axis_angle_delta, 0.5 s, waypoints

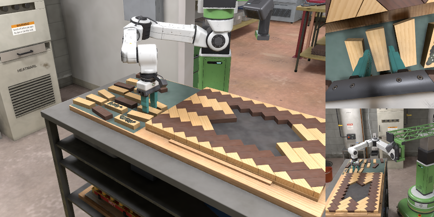R 723 -261 51, 0 -1 -100, 87 -49 0, 41. Base. Camera 1833 -21 618, -88 -15 -45, -16 99 -2

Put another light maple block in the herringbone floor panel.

position: 0.0 0.0 0.0; gripper: 2.5
base: 0.0 0.0 0.0
